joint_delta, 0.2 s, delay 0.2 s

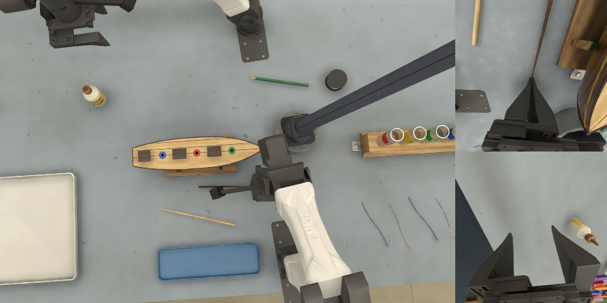R joints 0 27 72 83 88 2, 398 -293 119, -4 3 -100, 4 100 3, 75. L joints 86 -15 144 50 92 -103, 123 109 12, 3 -2 -100, -15 -99 1, 1. Camera 184 149 1002, -2 -13 -99, -99 16 -1

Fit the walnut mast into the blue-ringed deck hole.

R504490520490500500500 L499499497514495497499
